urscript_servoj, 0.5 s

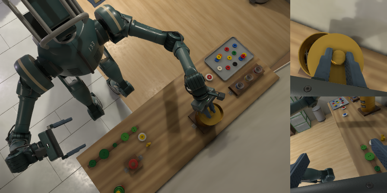R joints 42 50 1 111 -58 89 -24, 392 -209 271, 11 93 -36, 98 -15 -9, 110. L joints 80 37 -52 76 -133 84 36, 681 298 194, 67 9 -74, 15 -99 2, 23. Torso joints 266. Base. Camera 620 -41 1047, -21 18 -96, 63 77 0
servoj([0.7350, 0.8762, 0.0196, 1.9424, -1.0205, 1.5561, -0.4121]) # right
rq_move(0) # right
servoj([1.3960, 0.6462, -0.9028, 1.3284, -2.3215, 1.4673, 0.6215]) # left
rq_move(202) # left
set_torso([0.266])
set_base([0.000, 0.000, 0.0000])

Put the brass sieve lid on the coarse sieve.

servoj([0.7339, 0.8766, 0.0208, 1.9430, -1.0199, 1.5560, -0.4124]) # right
servoj([1.3708, 0.6824, -0.8930, 1.2868, -2.3056, 1.4071, 0.5637]) # left
rq_move(232) # left
